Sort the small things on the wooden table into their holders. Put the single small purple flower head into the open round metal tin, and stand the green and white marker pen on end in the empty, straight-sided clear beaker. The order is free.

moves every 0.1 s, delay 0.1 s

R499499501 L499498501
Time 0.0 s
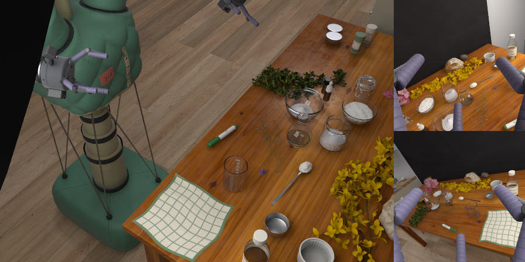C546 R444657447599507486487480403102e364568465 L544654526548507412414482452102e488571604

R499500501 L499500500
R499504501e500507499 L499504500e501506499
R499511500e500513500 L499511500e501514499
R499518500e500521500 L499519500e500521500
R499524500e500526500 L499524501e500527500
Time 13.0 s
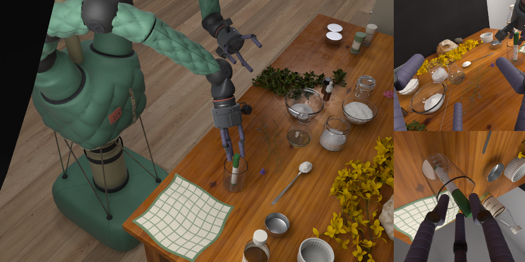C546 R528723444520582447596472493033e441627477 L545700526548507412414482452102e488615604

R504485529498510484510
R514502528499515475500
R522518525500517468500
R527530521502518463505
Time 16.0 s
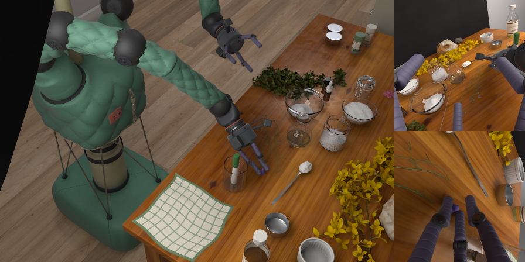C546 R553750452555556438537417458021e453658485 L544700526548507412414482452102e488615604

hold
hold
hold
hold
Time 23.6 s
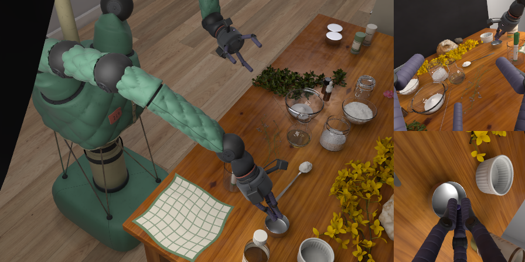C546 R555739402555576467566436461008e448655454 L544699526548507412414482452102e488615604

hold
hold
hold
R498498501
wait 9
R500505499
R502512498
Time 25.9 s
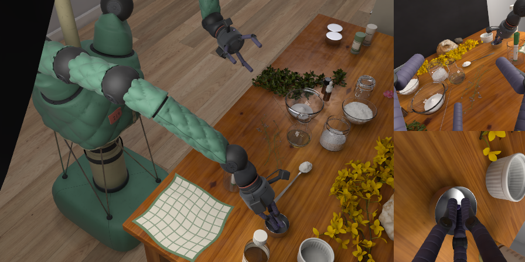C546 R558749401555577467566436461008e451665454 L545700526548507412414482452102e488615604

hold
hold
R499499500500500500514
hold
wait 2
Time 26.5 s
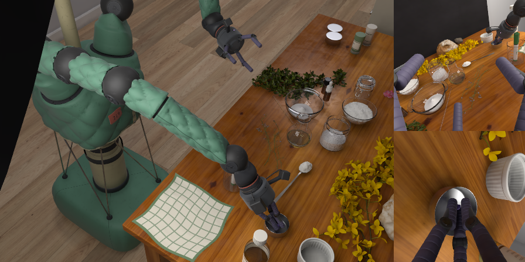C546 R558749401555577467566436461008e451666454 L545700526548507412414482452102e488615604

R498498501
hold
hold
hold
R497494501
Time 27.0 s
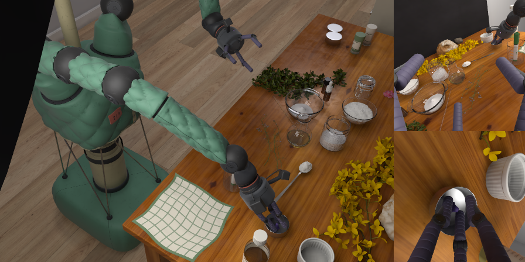C546 R558749401555577467566436461022e451666454 L545700526548507412414482452102e488615604

R493484503
R488470506500500499525
R481455510498500496500
R475449514497500494540
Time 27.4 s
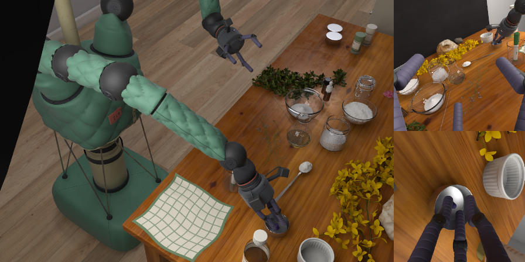C546 R556743402555576466565435461022e448656453 L545700526548507412414482452102e488615604

R474451515496500492540
R474458516496500492540
R478465514496500492540
R481471513496500493540
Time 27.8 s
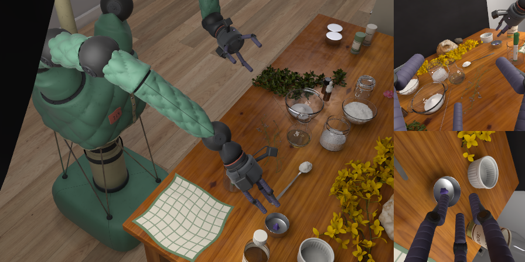C546 R549728406561570463560428464042e440641454 L544699526548507412414482452102e488615604

R486480509497500495540
R491489506499500498531
R496495502
hold
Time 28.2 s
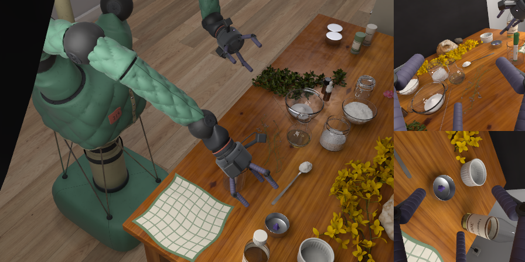C546 R544721409565564460555423467102e433635457 L544699526548507412414482452102e488615604

hold
hold
hold
hold
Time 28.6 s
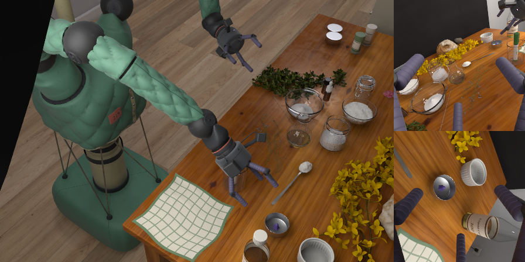C546 R544721409565565460555424466102e433635457 L544700526548507412414482452102e488615604

hold
hold
hold
hold
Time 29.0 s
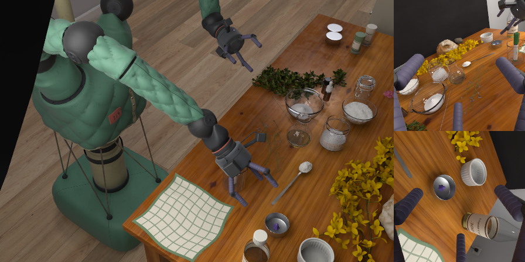C546 R544721409565565460555424466102e433635457 L545700526548507412414482452102e488615604

hold
hold
hold
hold
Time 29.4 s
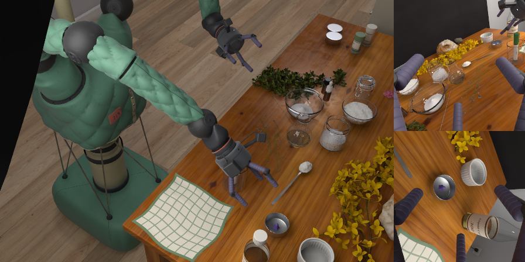C546 R544721409565565460555424466102e433635457 L545700526548507412414482452102e488615604

done
